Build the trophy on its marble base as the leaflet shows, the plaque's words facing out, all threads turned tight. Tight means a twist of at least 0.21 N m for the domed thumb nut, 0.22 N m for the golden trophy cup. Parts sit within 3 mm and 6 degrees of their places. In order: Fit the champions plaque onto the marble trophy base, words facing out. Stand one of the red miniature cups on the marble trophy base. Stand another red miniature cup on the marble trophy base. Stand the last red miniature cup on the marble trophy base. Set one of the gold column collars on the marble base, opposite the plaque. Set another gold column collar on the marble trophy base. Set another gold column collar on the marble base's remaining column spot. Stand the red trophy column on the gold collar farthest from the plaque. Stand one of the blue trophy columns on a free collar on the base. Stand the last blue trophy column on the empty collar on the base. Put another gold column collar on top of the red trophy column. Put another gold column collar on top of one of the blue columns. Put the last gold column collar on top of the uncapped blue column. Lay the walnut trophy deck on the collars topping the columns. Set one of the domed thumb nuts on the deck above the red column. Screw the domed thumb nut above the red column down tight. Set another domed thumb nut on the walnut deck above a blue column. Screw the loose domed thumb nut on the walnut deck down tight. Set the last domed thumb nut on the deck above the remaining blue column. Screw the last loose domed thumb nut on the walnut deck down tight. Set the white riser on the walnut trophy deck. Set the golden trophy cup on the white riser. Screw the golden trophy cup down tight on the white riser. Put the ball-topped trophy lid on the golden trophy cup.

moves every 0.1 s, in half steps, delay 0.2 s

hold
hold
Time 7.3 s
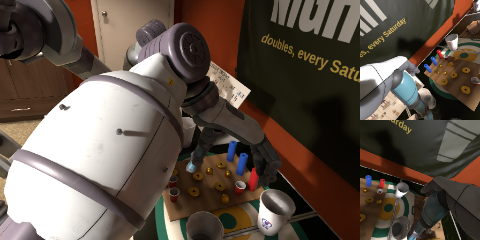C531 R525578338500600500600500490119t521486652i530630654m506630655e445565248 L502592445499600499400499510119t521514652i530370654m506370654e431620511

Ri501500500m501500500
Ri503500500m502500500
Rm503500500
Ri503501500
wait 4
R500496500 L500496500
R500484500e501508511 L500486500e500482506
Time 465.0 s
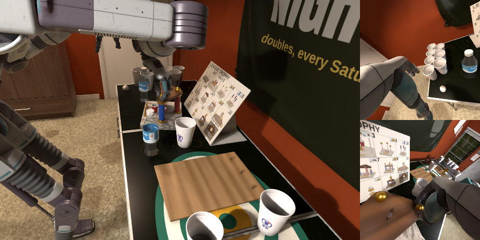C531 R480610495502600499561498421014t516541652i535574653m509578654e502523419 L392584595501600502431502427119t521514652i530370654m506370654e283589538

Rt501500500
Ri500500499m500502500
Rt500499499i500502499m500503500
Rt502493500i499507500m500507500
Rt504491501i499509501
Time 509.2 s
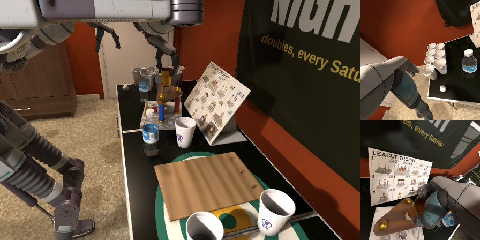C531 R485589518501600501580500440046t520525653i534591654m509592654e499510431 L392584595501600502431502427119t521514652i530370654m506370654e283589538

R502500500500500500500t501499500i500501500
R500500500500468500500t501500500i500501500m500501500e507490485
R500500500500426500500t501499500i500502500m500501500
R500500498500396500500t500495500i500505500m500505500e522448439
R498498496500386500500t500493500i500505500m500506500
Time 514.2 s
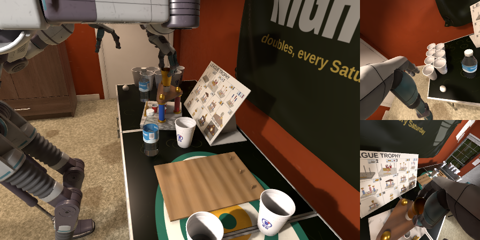C531 R485589518501600499564499423049t521523653i534592655m509593655e497512435 L392584595501600502431502427119t521514652i530370654m506370654e283589538

R500500500500408500500t500498500i500503500m500503500
R498498496500388500500t500495500i500506500m500506500
R497498494500384500500t499495500m500506500
R498498496502384500500t499497500i499503500m500503500
R498498498502382502500
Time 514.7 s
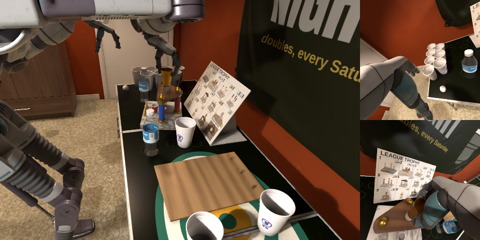C531 R485589518502600499595498468055t522520653i534596655m509596654e501505427 L392584595501600502431502427119t521514652i530370654m506370654e283589538

R500500498502382502500e519472377
R500500496502384502500
R500496496502394502500e506472401
R500500496502402504500e500466426
R502498500502416504500
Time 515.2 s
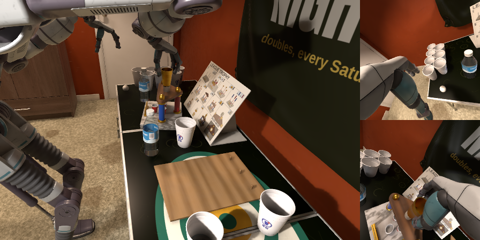C531 R485589518502600499575499566061t522517653i533599655m509599654e506497399 L392584595501600502431502427119t521514652i530370654m506370654e283589538

R502498500502438504500e494460479
R502496500502454502500
R502498500502460502500e491454507
R500502500502460502500
R502498502502460502500
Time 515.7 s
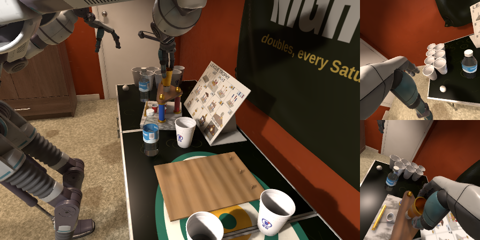C531 R485589517501600500518499598061t522517653i533599655m509599654e505486390 L392584595501600502431502427119t521514652i530370654m506370654e283589538

R500498502500474502500
R502498502500490502500
hold
hold
R500500500500496500500t500502500i500499500m500499500
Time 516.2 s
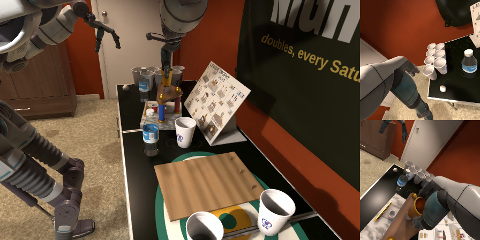C531 R485589517500600501491499600061t522517653i533599655m509599655e504479393 L392584595501600502431502427119t521514652i530370654m506370654e283589538

R500500500500494500500t500506500i500495500m500495500e500502502
R500500500500498500500t500509500i500492500m500492500e498492502
R500500500500504500500t500505500i500495500m500490500e496486504
Rt500504500i500499500m501500500
R500500498500506500500t500501499i500497499m500499499
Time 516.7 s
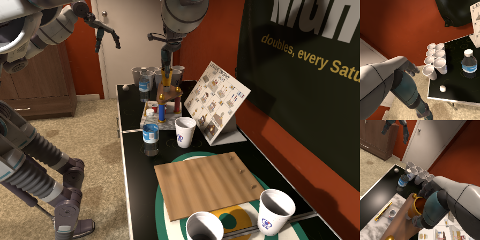C531 R485589517500600501489499599052t522522653i533595655m509595655e504479393 L392584595501600502431502427119t521514652i530370654m506370654e283589538

R498500498500516500500t500509498i500494499m500496498e502506496
R498500500500530500500t501515497i499491498m499491497e508530483
R498500500500538500500t502516497i499490498m499490497e513554474
R500500500500538500500t502516497m500490498e515572472
R500498500500538500500e515582470
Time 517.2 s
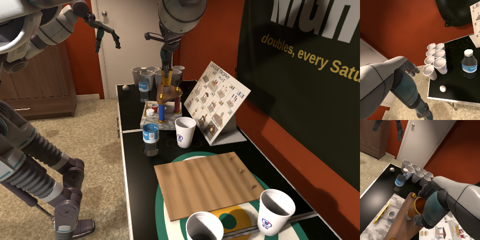C531 R484589517500600501501499600047t521525653i534592655m509594654e504480392 L392584595501600502431502427119t521514652i530370654m506370654e283589538

R500498498500542500500t502516497i499491499e510582483
R500500500500560498500
R500500500500578498500
R498500500500592498500e500540560
R498500502500604498500e497530589
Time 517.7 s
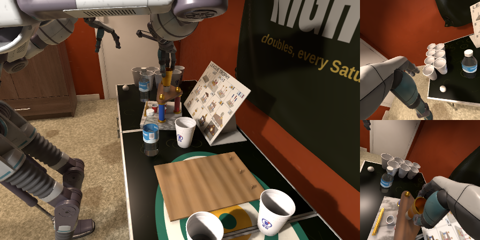C531 R485589518500600501541499591046t522526653i534592655m509593654e507499388 L392584595501600502431502427119t521514652i530370654m506370654e283589538

R500500502500614498500e490530612
R500500502498616498500e482534620
R500500502498616498500e476522621
R500500502496616498500e470500622
R500500500496618498500e466486614
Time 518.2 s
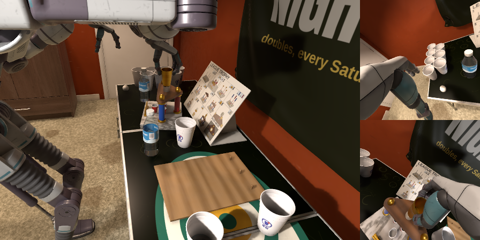C531 R484589518500600502598499521046t522525653i534591655m509592654e505509409 L392584595501600502431502427119t521514652i530370654m506370654e283589538

R502500500496618498500e468512594
R502498500496596500500t500509499i499496499m500496499e475524565
R500498500496556500500t500501500i500499500m500499500e486514536
R500500500498520500500t500499500i500501500m500501500
R500500498500500500500i500501500
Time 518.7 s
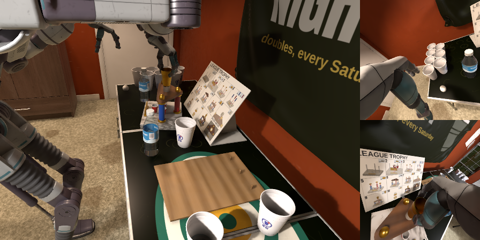C531 R485589518501600500570499429046t522525653i534591655m509592654e498512433 L392584595501600502431502427119t521514652i530370654m506370654e283589538

R498500498500474500500t501500500i500502500m500501500
R498500500500432500500t501500500m500501500
R500498500500398500500t500496500i500505500m500505500
R498498496500384500500t500494500i500506500m500507500
R497498494500384500500t499495500
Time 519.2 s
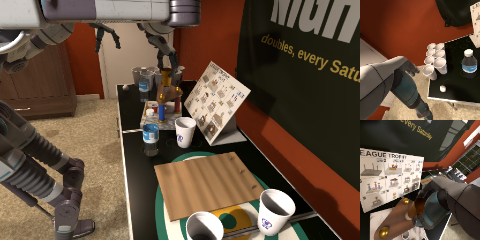C531 R485589518501600499579499439051t522522653i534593655m509594654e499510432 L392584595501600502431502427119t521514652i530370654m506370654e283589538

R500500496502384500500i500502500m500502500
R500500498502384502500m500499500e524472379
R500498498502384502500e517472378
R500498496502388502500e510472388
R502498496504396502500e504472405
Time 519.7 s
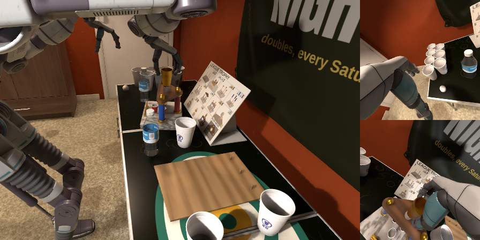C531 R484589518502600499593499538062t522517653i534599655m509600654e505499408 L392584595501600502431502427119t521514652i530370654m506370654e283589538

R500500498502406504500i499500500
R502496500502426504500e494458466
R502498502502446504500
R502498502502458504500
R502500500502460502500e491456509
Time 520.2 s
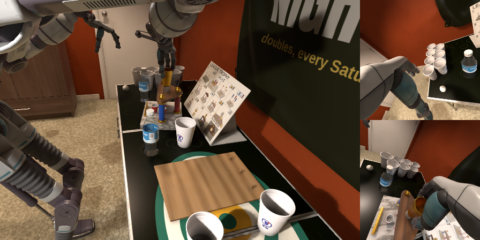C531 R484589517501600500530500595062t522517653i534599655m509599654e506490390 L392584594501600502431502427119t521514652i530370654m506370654e283589538

R502500500502460502500
R502498502500466502500
R502498502500480502500e495482511
hold
hold
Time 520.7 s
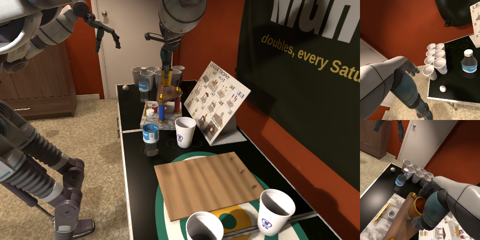C531 R485589517500600501494499600062t522517653i533599655m509599654e504479393 L392584595501600502431502427119t521514652i530370654m506370654e283589538

R500500500
R500500502500500500500t500503500i500498500m500498500
R500500502500496500500t500506500i500494500m500494500
R502500504500494500500t500509500i500491500m500491500
R502500502500500500500t500501500i500498500m500498500
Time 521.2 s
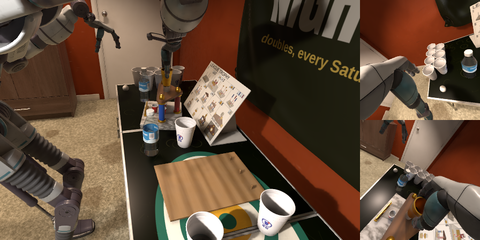C531 R485589517500600501491499600061t522517653i533599655m509599654e503478393 L392584594501600502431502427119t521514652i530370654m506370654e283589538

R500500500500506500500t500504500i500499500m500499500
Rt500511498i500497499m499497498
R500500500500506500500t501517497i499492499m499493498
R500500500500518500500e502508496
R498500500500530500500t501516497i499491498m500491498e510538479
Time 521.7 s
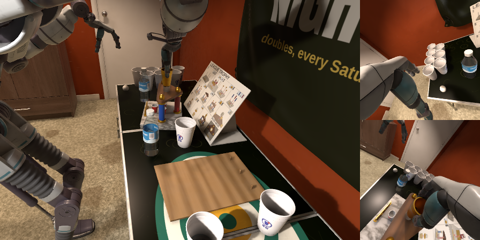C531 R485589518500600501491499600050t521523653i533593655m509594654e503478394 L392584595501600502431502427119t521514652i530370654m506370654e283589538

R498500500500536500500t502517497e517568466
R498500500500538500500e517586468
R500498502500542498500i499491499e514588476
R500498502500556498500
R498498502500572500500
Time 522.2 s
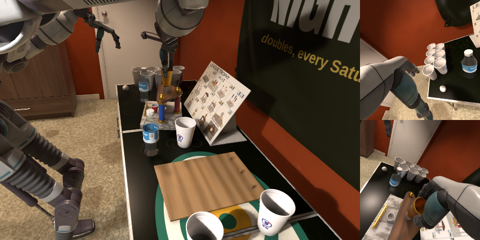C531 R485589518500600501516499599047t520525653i534592654m509592654e506490388 L392584595501600502431502427119t521514652i530370654m506370654e283589538

R498500502500586500500e503542544
R498500502500594498500
R498500504500598498500e494524593
R498500504498600498500
R500500504498600498500e482520613
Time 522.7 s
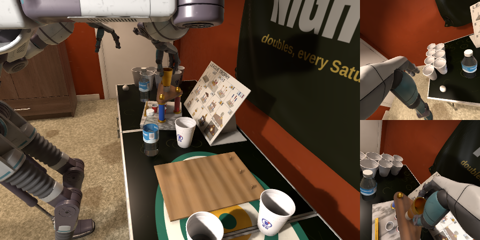C531 R485589518500600501574499568047t521524653i534592654m509592654e507505395 L392584594501600502431502427119t521514652i530370654m506370654e283589538

R500500504498600498500e477512611
R500500504496598498500e473498607
R500500504496598498500e470484602
R502500504496600498500e469498592
R502500504496600500500t504517497i499493499m500493499e473528571
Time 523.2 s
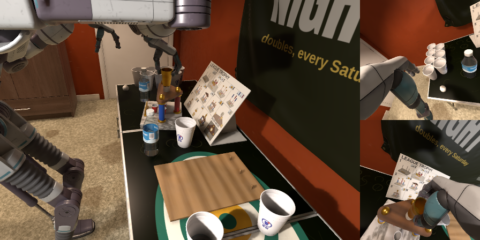C531 R485589518501600502599500484047t520524653i533591654m509592654e503509420 L392584594501600502431502427119t521514652i530370654m506370654e283589538

R502498502496576500500t502508499i500497499m500497499e481528548
R502500502498542500500t501500500i500499500m500499500
Rt500499500i500501500m500500499
R500498500498498500500t501499500m500500499e498490504
R498500500498464500500t501499500i500501500m500501500e507484485
